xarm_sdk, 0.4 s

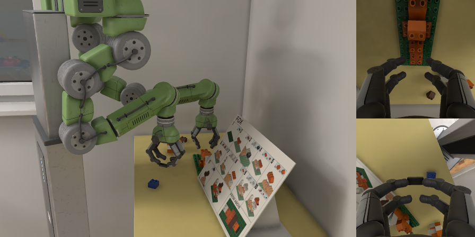R 209 -200 115, 0 0 -100, -61 80 0, 25, tips 19 -21 131, 18 21 131, -18 15 129, -18 -15 129. L 484 -46 75, 5 10 -99, -90 44 0, 42, tips 18 29 147, 18 -29 147, -18 -29 147, -18 29 147. Base. Camera -289 -1140 654, 48 82 -33, 87 -50 1
right.set_servo_cartesian([209.3, -200.2, 115.1, -180.0, 0.3, -142.7])
right.set_gripper_position(169)
right.move_thumb(18.5, -20.6, 131.5)
right.move_index(18.4, 20.6, 130.9)
right.move_middle(-18.4, 15.0, 129.0)
right.move_ring(-18.4, -15.3, 129.0)
left.set_servo_cartesian([483.7, -45.9, 75.3, -179.9, 6.4, -115.9])
left.set_gripper_position(280)
left.move_thumb(18.3, 28.5, 146.7)
left.move_index(18.4, -29.0, 146.5)
left.move_middle(-18.4, -29.1, 146.7)
left.move_ring(-18.4, 28.8, 146.7)
base.move(0.0, 0.0, 0.0)

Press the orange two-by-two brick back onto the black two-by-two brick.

right.set_servo_cartesian([209.2, -200.4, 115.0, -180.0, 0.3, -142.7])
right.set_gripper_position(69)
right.move_thumb(18.5, -16.9, 129.7)
right.move_index(18.4, 14.3, 128.3)
right.move_middle(-18.4, 15.5, 129.8)
right.move_ring(-18.4, -15.8, 129.8)
left.set_servo_cartesian([486.5, -41.0, 53.4, -179.9, 8.0, -115.9])
left.set_gripper_position(190)
left.move_thumb(18.3, 19.5, 146.7)
left.move_index(18.4, -21.0, 146.5)
left.move_middle(-18.4, -20.1, 146.7)
left.move_ring(-18.4, 19.8, 146.7)
base.move(-0.1, -0.1, 0.0)
